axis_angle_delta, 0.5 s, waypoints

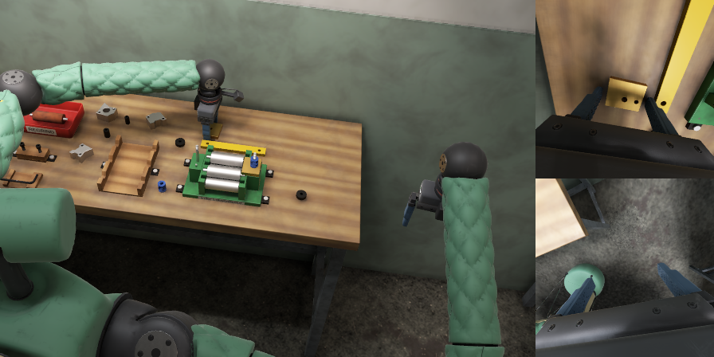R 510 -714 235, 0 0 -100, 0 -100 0, 110. L 869 -70 15, 0 0 -100, -100 -5 0, 75. Base. Camera -305 -482 1228, 64 12 -76, 25 -97 6

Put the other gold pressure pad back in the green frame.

right position: 0.0 0.0 0.0; rotation: -0.68 -0.73 0.05 0.1
left rotation: -0.86 -0.50 0.08 0.1; gripper: 4.8
